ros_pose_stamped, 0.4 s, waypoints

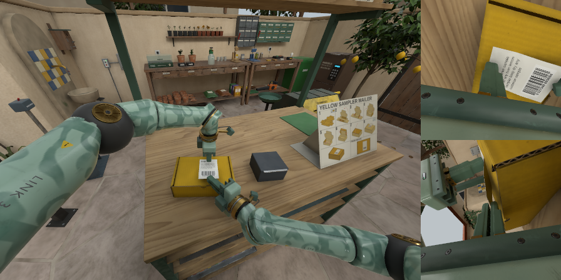R 493 -1 89, 78 61 -11, -14 -1 -99, 2. L 608 7 86, 8 1 -100, -100 -3 -8, 0. Base. Head 0 37. Camera 174 0 515, 80 0 -60, 0 -100 0
right_pose: {position: {x: 0.4934, y: -0.0014, z: 0.0889}, orientation: {x: -0.657, y: 0.353, z: -0.270, w: 0.609}}
right_gripper: {position: 0.0024}
left_pose: {position: {x: 0.6078, y: 0.0067, z: 0.0858}, orientation: {x: -0.717, y: 0.696, z: -0.025, w: 0.029}}
left_gripper: {position: 0.0000}
base: {forward: 0.0000, left: 0.0000, turn_left: 0.000}
head: {pan: 0.001, tilt: 0.648}

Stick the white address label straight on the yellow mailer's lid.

right_pose: {position: {x: 0.4693, y: -0.0024, z: 0.0912}, orientation: {x: -0.659, y: 0.351, z: -0.267, w: 0.610}}
right_gripper: {position: 0.0113}
left_pose: {position: {x: 0.6082, y: 0.0073, z: 0.0825}, orientation: {x: -0.716, y: 0.697, z: -0.025, w: 0.029}}
